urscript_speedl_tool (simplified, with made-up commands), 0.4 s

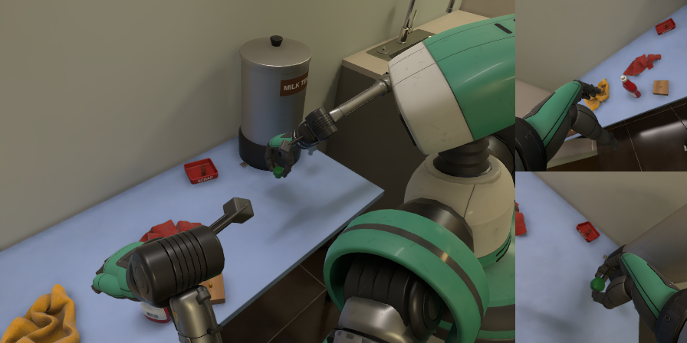R 77 670 794, 0 100 0, -69 0 72, 24, tips 15 26 124, 24 65 125, 6 65 125, -10 41 56, -22 41 51. L -133 473 277, 0 100 0, 77 0 -64, 96, tips 15 12 123, 21 -106 124, 4 -106 125, -13 -107 122, -28 -104 102. Base. Camera 801, 2 65 76, 100 -3 0

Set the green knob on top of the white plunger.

right: speedl(in_tool([-0.173, 0.046, -0.148, 0.00, 0.01, 0.21]), a=5)
right: rq_move(232)
right: set_thumb([0.000, 0.003, 0.000])
right: set_index([0.000, 0.000, 0.000])
right: set_middle([0.000, -0.003, -0.001])
right: set_ring([0.000, 0.002, -0.001])
right: set_little([0.000, 0.000, 0.000])
left: speedl(in_tool([0.000, 0.000, 0.000, 0.00, 0.00, 0.00]), a=5)
left: rq_move(0)
left: set_thumb([0.000, 0.000, 0.000])
left: set_index([0.000, 0.000, 0.000])
left: set_middle([0.000, 0.000, 0.000])
left: set_ring([0.000, 0.000, 0.000])
left: set_little([0.000, 0.000, 0.000])
set_base([0.000, 0.000, 0.000])
